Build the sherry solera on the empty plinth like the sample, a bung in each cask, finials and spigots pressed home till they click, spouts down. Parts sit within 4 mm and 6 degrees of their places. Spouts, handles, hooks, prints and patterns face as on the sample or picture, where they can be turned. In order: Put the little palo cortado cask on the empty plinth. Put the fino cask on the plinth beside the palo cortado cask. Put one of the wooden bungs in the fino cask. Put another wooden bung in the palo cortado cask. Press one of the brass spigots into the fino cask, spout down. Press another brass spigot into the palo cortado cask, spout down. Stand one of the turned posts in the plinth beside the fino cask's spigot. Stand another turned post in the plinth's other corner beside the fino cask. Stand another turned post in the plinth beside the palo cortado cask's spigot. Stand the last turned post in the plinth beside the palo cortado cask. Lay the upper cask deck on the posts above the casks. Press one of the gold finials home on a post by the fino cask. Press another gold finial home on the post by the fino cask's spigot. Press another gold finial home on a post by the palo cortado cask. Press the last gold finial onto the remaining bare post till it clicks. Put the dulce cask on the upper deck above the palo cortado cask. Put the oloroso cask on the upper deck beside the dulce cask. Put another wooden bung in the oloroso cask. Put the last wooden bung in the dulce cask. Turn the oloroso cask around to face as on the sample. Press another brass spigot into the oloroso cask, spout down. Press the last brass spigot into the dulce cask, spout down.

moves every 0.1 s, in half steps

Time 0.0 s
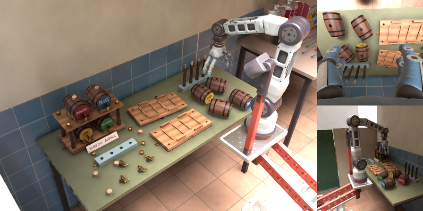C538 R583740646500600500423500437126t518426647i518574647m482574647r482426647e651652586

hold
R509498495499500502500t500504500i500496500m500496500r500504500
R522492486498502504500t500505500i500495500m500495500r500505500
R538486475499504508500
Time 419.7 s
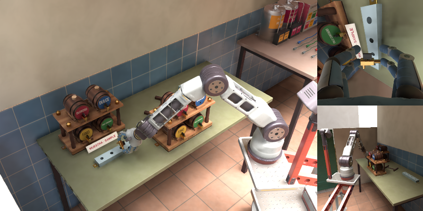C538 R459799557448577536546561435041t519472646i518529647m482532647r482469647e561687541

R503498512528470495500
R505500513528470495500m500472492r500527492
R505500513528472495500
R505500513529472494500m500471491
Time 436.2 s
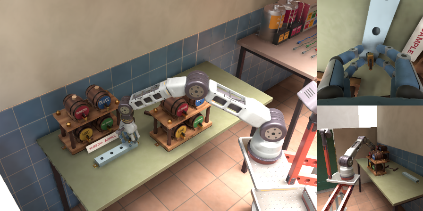C538 R463812574501600500417500556027t519478647i518522646m482522647r482478646e546709562

hold
hold
Rt500503499i500499500m500498500r500501500
Rt500506499i500495500m500495500r500505500
Rt500506500
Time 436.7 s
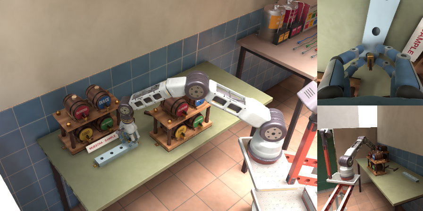C538 R463812574500600500417500556023t519481646i518520646m482520647r482480646e546709562

Rt500504500i500495500m500495500r500505500
Rt500504500i500495500m500495500r500505500
Rt500505500i500495500m500495500r500505500
Ri500495500m500495500r500505500
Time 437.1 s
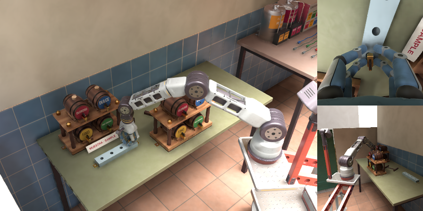C538 R463812574500600500417500556011t519487646i518514646m482515647r482485647e546709562

Rt500505500i500495500m500500499r500500499
Rt500505500i500495500m500500499r500500499
Rt500505500i500495500
Rt500504500i500495500
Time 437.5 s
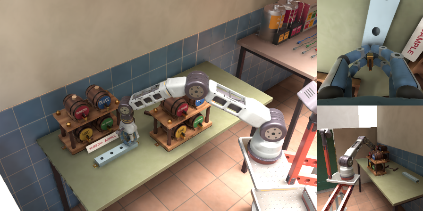C538 R463812574500600500417500556000t519493647i518509647m482515647r482484646e546709562

Rt500501500i500499500m500498500r500501500
Rt500507497i500489495m500488496r500512496
Rt500516491i500476486m500475488r500525488
Rt500519489i500473483m500472485r500528485
Rt500511493i500483490m500482491r500518491
Rt500503498i500494497m500492497r500508497
Rt500499499i500499499m500497499r500503499
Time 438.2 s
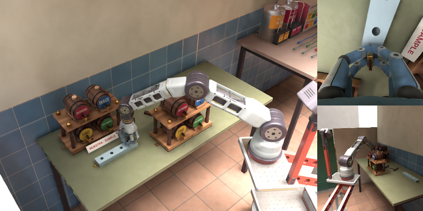C538 R463812574500600500417500556000t519495646i518506646m482513646r482486646e546709562

R500494500i500499499
R501484498i500499499
R501476498
R501472498
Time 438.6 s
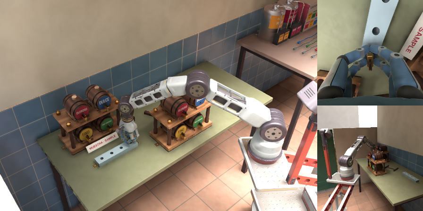C538 R463809574500600500417500556000t519493645i518507645m482514646r482486646e547708562

R507468494501498498500
R519458487500494500500
R530444478500490500500
R541428473500484500500t500502500i500497500
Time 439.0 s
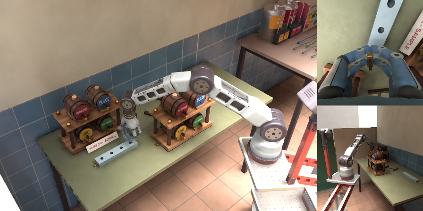C538 R467800571500600500415500552000t519493645i518507645m482514646r482486646e551701560

R549416465500480500500i500497500
R555406461500476500500i500497499
R558402460499474497500
R557400462499472497500
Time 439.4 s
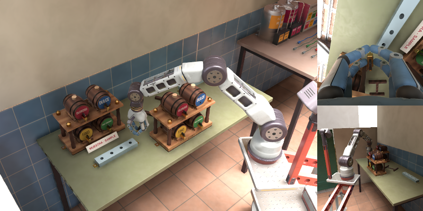C538 R478781563500600500407500537000t519494646i518507646m482514646r482486646e563685556

R559402461499472497500
R561404462500470500500t500503499i500497499
R570410468500468500500
R580416475498468499500
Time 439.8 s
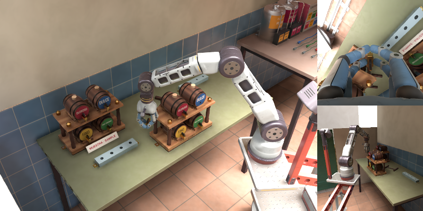C538 R491763556500600500401500516000t519494646i518507646m482514646r482486646e578672552

R593432483499468497500
R604446494499466497500
R612464505501466498500
R614480515500466500500
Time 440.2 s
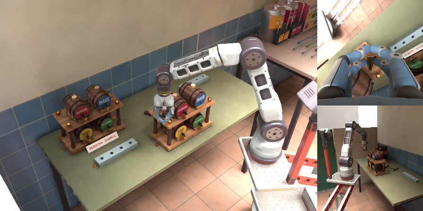C538 R512753555500600500400500493000t519494646i518507646m482514646r482486646e598660551

R616492520500466500500
R618498525499466497500
R615502532499466497500
R611508542501468498500
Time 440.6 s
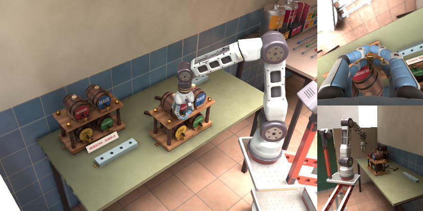C538 R536753561501600499405500469000t519494646i518507646m482514646r482486646e619654551

R606514552500470500500
R599522563500470500500
R590528574501470498500
R579534582501472498500
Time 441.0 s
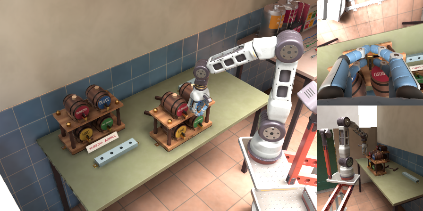C538 R555758574501600499413500450000t519494646i518507646m482514646r482486646e634652550

R569536586501476498500
R559538584501478498500
R548534572501482498500
R540528562502486501500
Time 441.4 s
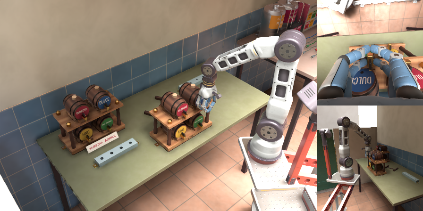C538 R567765589501600498421500438000t519494646i518507646m482514646r482486646e635652551

R527520547502492501500
R513512534503494499500
R502508521
R500502511
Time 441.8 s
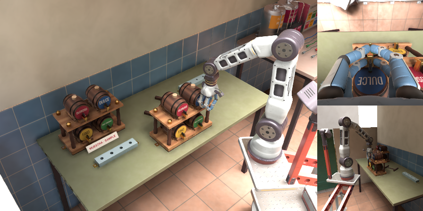C538 R570768595501600499424500435000t519494646i518507646m482514646r482486646e634652553

hold
hold
hold
R497500501
R494500504
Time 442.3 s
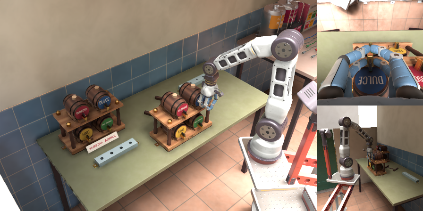C538 R569768596501600499424500435000t519494646i518507646m482514646r482486646e633652553

R494500504
R494500504
R496500505
R495500506
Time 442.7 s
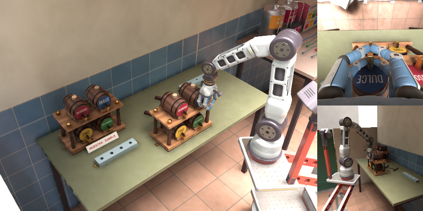C538 R568768597501600499424500435000t519494646i518507646m482514646r482486646e632652554

hold
R497500503
hold
hold
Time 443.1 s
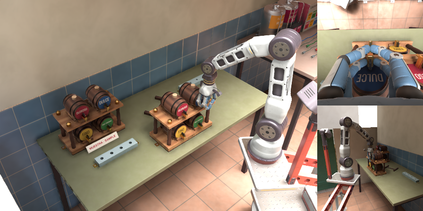C538 R568768597501600499424500435000t519494646i518507646m482514646r482486646e631652554

hold
R496500505
R494500508
R491500511
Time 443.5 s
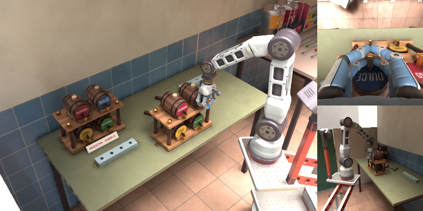C538 R567768598501600499424500435000t519494646i518507646m482514646r482486646e631652555

R491498511
R490500513
R491500511
R491500511
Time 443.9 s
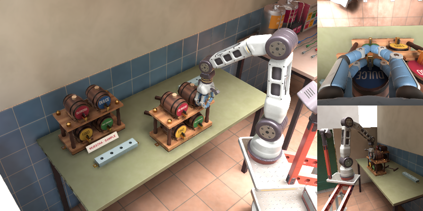C538 R565768600501600499424500435000t519494646i518507646m482514646r482486646e628652557

R491500511
R490500513
R488500512
R488502512
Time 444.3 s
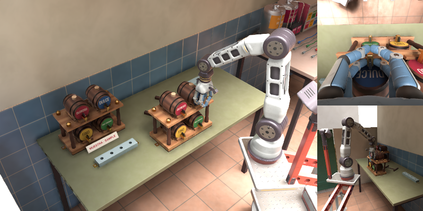C538 R563767603501600499424500435000t519494646i518507646m482514646r482485646e627653558

R490502513
R493500510
hold
R497500501
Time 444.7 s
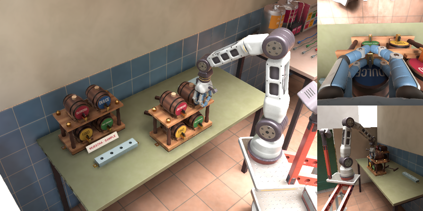C538 R563768603501600499424501435000t519494646i518507646m482514646r482486646e626653559

R499500497500502500500
R502500495
R503500493498502499500
R505500489500502500500
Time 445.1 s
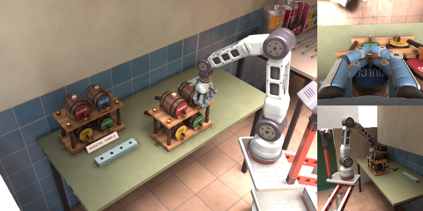C538 R563768602501600499423500436000t519494646i518507646m482514646r482485646e627653558

R508500488500504500500
R508500488
R507500490
R504498491
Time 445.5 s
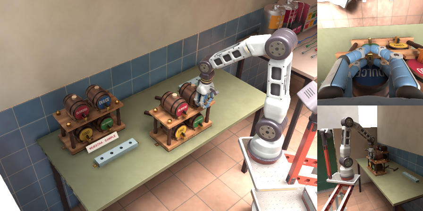C538 R565768600501600499422500438000t519494646i518507646m482514646r482485646e628652557

hold
hold
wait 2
R501500503
R502500505
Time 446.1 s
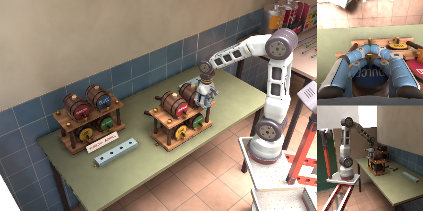C538 R565768600501600499422500438000t519494646i518507646m482514646r482485646e628652556

R500498504500502500500
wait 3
Rt500501500i500498499m500497499r500503499
Rt500494500i500505500m500501499r500499500
Rt500486500i500513500m500506500r500494500
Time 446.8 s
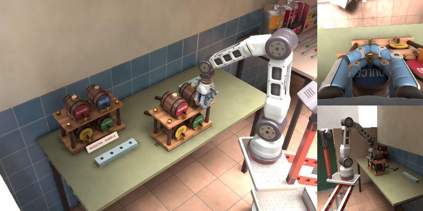C538 R565768600501600499422500438000t519493646i518508646m482515646r482485646e628652557

Rt500485500i500514500m500507500r500492500
Ri500511501m500507501
Rm500504500
hold
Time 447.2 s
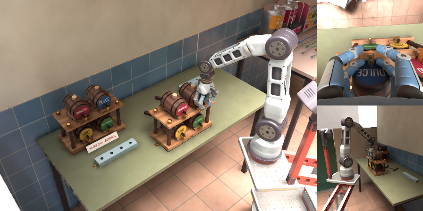C538 R565768600501600499421500438028t519478646i518522647m482523647r482478646e628652557

hold
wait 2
R504488495t500496500i500504500m500504500r500496500
R509476491t500492500i500508500m500507500r500493500
R511466485t500490500i500510500m500510500r500490500
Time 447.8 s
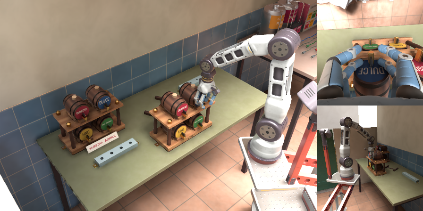C538 R566764599501600499421500438039t519472646i518527647m482527646r482473646e630652555

R511466481t500489500i500511500m500511500r500489500
R510464469503498503500t500489500i500512500m500511500r500488500
R510464458505498504500t500489500i500512500m500512500r500488500
R511458446506498505500t500489500i500512500m500512500r500488500
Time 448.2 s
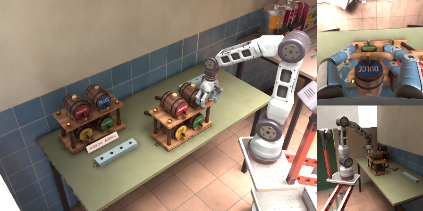C538 R568757592499600502422500438067t519458646i518541647m482541647r482459646e639652549

R512454440508500506500t500489500i500512500m500512500r500488500
R515448432509498509500t500489500i500512500m500512500r500488500
R516448430509498509500t500489500i500512499m500511500r500489500
R515448432509498509500t500489500i500511499m500511500r500489500
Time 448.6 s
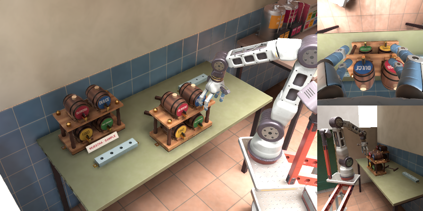C538 R571747579493599509423501437095t519444647i518555647m482555647r482445647e655653542

R513452438509498509500t500491500i500509500m500509500r500491500
R512458444508498506500i500506500
R509464451506498505500
R507470459505500504500
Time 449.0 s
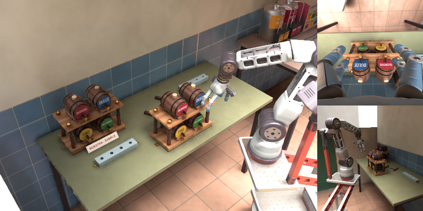C538 R573739568489598515423501436110t519437647i518563647m482562647r482438647e669656543

R507474466503500503500
R505480474
R504486482
R502494490500500500500
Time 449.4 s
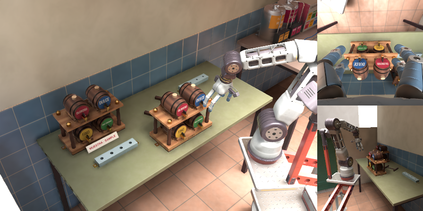C538 R574735564488598516423501436110t519437647i518563647m482562647r482438647e673657546

hold
R500500500
hold
hold
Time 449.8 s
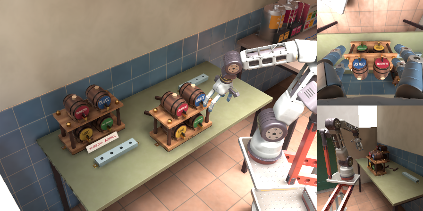C538 R574735564488598516423501436110t519437647i518563647m482562647r482438647e674657546

hold
hold
hold
hold
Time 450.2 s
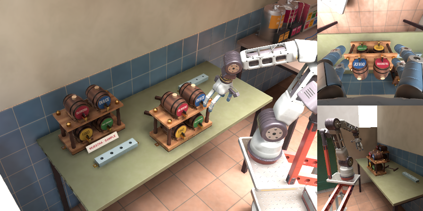C538 R574735564488598516423501436110t519437647i518563647m482562647r482438647e673657546

done
